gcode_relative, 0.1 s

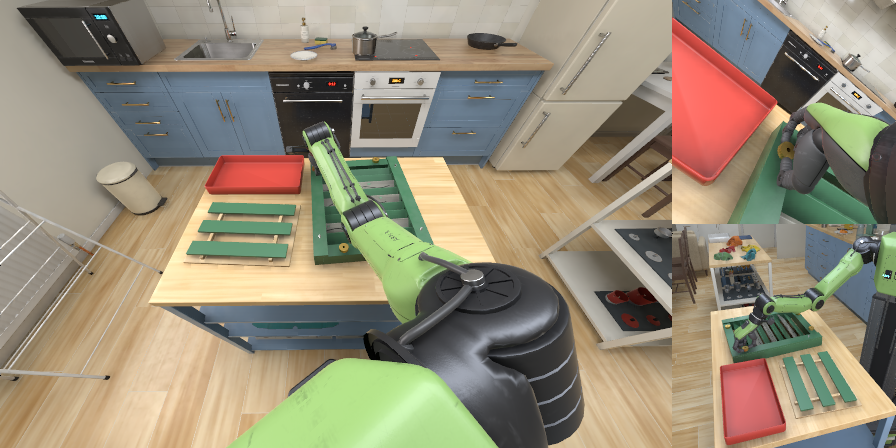R 701 -365 53, 0 0 -100, 87 -50 0, 8, tips 12 31 106, 23 63 108, 7 44 71, -10 41 64. Base. Head -35 52. Camera 112 -43 585, 51 -35 -79, -57 -82 0

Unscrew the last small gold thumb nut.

G91 G1 X0.0 Y0.0 Z0.0 A0.0 B0.0 C0.0 S0.0
M100 (thumb) -1.6 1.6 0.8
M100 (index) 0.9 -0.8 1.0
